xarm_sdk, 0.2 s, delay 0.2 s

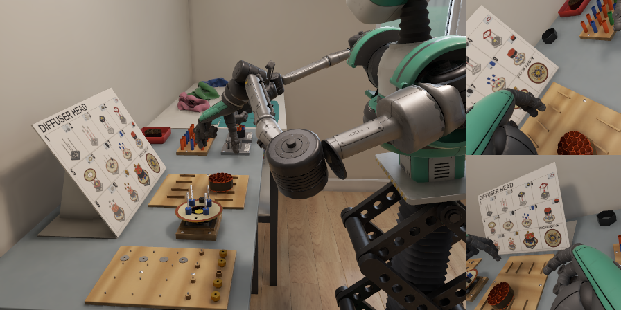R 445 -283 969, 1 86 -51, 100 -1 1, 46, tips 15 5 124, 15 88 125, 6 44 74, -10 40 66, -21 39 59. L 497 -80 958, 0 0 -100, -89 45 0, 90, tips 15 6 124, 24 -99 125, 6 -100 125, -10 -40 66, -21 -40 59. Base. Camera 375 928 1296, 8 -94 -34, -100 -8 -2
right.set_servo_cartesian([445.4, -282.6, 969.5, 179.4, -59.7, 89.9])
right.set_gripper_position(409)
right.move_thumb(15.3, 4.8, 124.4)
right.move_index(15.1, 88.4, 125.2)
right.move_middle(6.2, 43.6, 74.0)
right.move_ring(-9.5, 39.9, 66.1)
right.move_little(-21.4, 39.3, 59.3)
left.set_servo_cartesian([497.4, -80.4, 957.8, 179.9, 0.0, -116.7])
left.set_gripper_position(799)
left.move_thumb(15.0, 5.7, 124.4)
left.move_index(23.8, -99.4, 125.3)
left.move_middle(6.4, -99.6, 125.3)
left.move_ring(-9.8, -40.1, 66.2)
left.move_little(-21.1, -39.5, 59.4)
base.move(0.0, 0.0, 0.0)

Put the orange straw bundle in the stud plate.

right.set_servo_cartesian([445.0, -281.1, 970.1, 179.3, -59.6, 89.9])
right.set_gripper_position(410)
right.move_thumb(15.4, 4.8, 124.4)
right.move_index(15.1, 88.2, 125.2)
right.move_middle(6.2, 43.6, 74.1)
right.move_ring(-9.5, 39.8, 66.1)
right.move_little(-21.1, 39.3, 58.9)
left.set_servo_cartesian([496.1, -82.7, 912.6, 179.8, 0.0, -117.2])
left.set_gripper_position(798)
left.move_thumb(15.1, 5.6, 124.4)
left.move_index(23.8, -99.3, 125.3)
left.move_middle(6.3, -99.8, 125.3)
left.move_ring(-9.8, -40.1, 66.0)
left.move_little(-20.9, -39.6, 59.4)
base.move(-0.1, 0.2, 0.0)
